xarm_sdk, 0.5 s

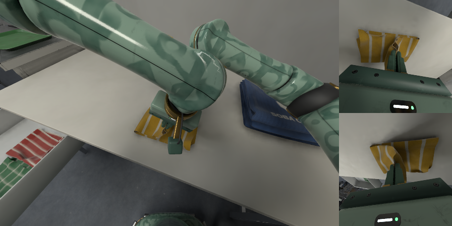R 512 -20 903, -6 35 -93, -35 -88 -31, 2. L 424 10 903, 27 24 -93, 30 90 32, 2. Base. Head 0 50. Camera 224 0 1195, 64 0 -77, 0 -100 0
right.set_servo_cartesian([512.1, -20.0, 902.6, -161.5, 10.0, -18.0])
right.set_gripper_position(18)
left.set_servo_cartesian([423.7, 10.2, 902.5, 161.2, 9.7, 158.4])
left.set_gripper_position(19)
base.move(0.0, 0.0, 0.0)
head.move(0.0, 50.0)

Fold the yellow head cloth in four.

right.set_servo_cartesian([497.1, -64.5, 863.7, -158.7, 9.9, -17.5])
right.set_gripper_position(5)
left.set_servo_cartesian([407.0, -34.9, 863.4, 158.5, 9.8, 158.0])
left.set_gripper_position(13)
head.move(-0.1, 50.0)
